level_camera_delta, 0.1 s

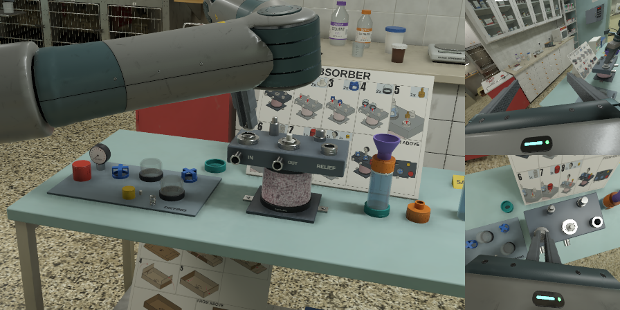R 45 374 1142, 21 94 25, 78 0 -62, 11. L -517 132 1315, 81 20 55, 53 17 -83, 128. Base. Camera 575, 1 37 93, 100 -3 0

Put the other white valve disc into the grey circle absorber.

R500504501500501499498 L500500500 B500500500
